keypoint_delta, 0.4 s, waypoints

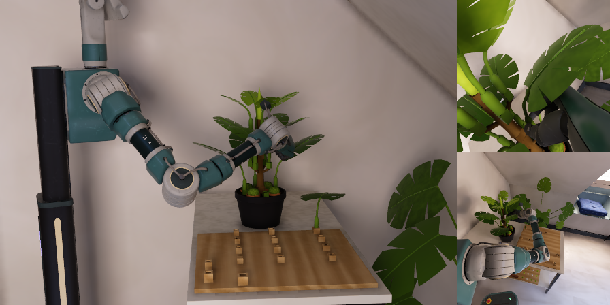R 129 343 1836, -43 52 74, 87 2 49, 1, tips 15 36 125, 16 58 126, 7 45 63, -10 43 56, -22 42 51. Base. Camera 594, 0 19 98, 100 2 0

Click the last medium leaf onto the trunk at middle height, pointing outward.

R500505500504501502496501497t503518494i503482493m500500500r500500500l500500500 B500500500
